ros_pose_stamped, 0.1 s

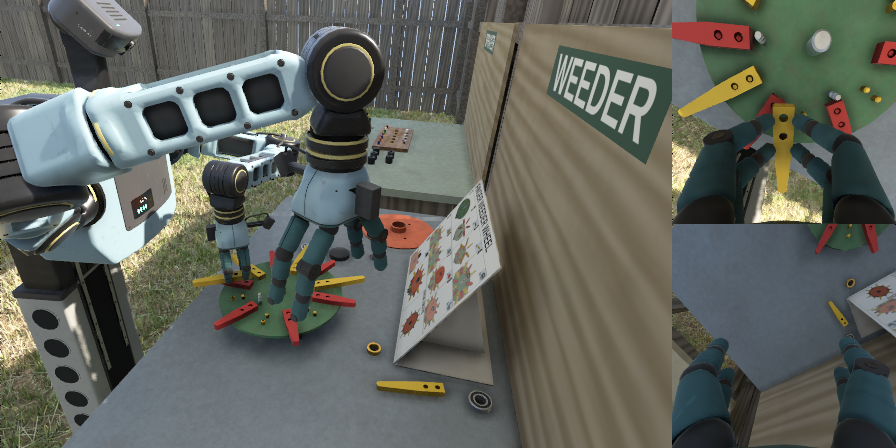R 525 -358 359, 0 0 -100, 64 77 0, 112, tips 19 -66 131, 19 66 131, -19 66 131, -19 -66 131. L 292 -20 114, 0 1 -100, 42 -91 -1, 17, tips 19 16 131, 19 -17 131, -19 -17 130, -19 15 131. Base. Camera 547 -733 619, -5 89 -46, 100 7 3
right_pose: {position: {x: 0.5246, y: -0.3585, z: 0.3587}, orientation: {x: -0.342, y: -0.940, z: 0.002, w: 0.001}}
right_gripper: {position: 0.1117}
right_thumb: {thumb_x: 0.0186, thumb_y: -0.0659, thumb_z: 0.1311}
right_index: {index_x: 0.0186, index_y: 0.0657, index_z: 0.1312}
right_middle: {middle_x: -0.0186, middle_y: 0.0657, middle_z: 0.1312}
right_ring: {ring_x: -0.0186, ring_y: -0.0657, ring_z: 0.1312}
left_pose: {position: {x: 0.2916, y: -0.0199, z: 0.1141}, orientation: {x: -0.977, y: -0.215, z: 0.000, w: 0.007}}
left_gripper: {position: 0.0167}
left_thumb: {thumb_x: 0.0186, thumb_y: 0.0158, thumb_z: 0.1307}
left_index: {index_x: 0.0186, index_y: -0.0171, index_z: 0.1311}
left_middle: {middle_x: -0.0186, middle_y: -0.0169, middle_z: 0.1304}
left_ring: {ring_x: -0.0186, ring_y: 0.0150, ring_z: 0.1306}
base: {forward: 0.0000, left: 0.0000, turn_left: 0.000}

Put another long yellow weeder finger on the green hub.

right_pose: {position: {x: 0.5245, y: -0.3587, z: 0.3586}, orientation: {x: -0.341, y: -0.940, z: 0.001, w: 0.002}}
left_pose: {position: {x: 0.2893, y: -0.0495, z: 0.0966}, orientation: {x: -0.984, y: -0.177, z: -0.002, w: 0.004}}
left_gripper: {position: 0.0022}
left_thumb: {thumb_x: 0.0186, thumb_y: 0.0060, thumb_z: 0.1271}
left_index: {index_x: 0.0186, index_y: -0.0007, index_z: 0.1248}
left_middle: {middle_x: -0.0186, middle_y: -0.0018, middle_z: 0.1240}
left_ring: {ring_x: -0.0186, ring_y: 0.0000, ring_z: 0.1243}
base: {forward: 0.0000, left: -0.0001, turn_left: 0.000}
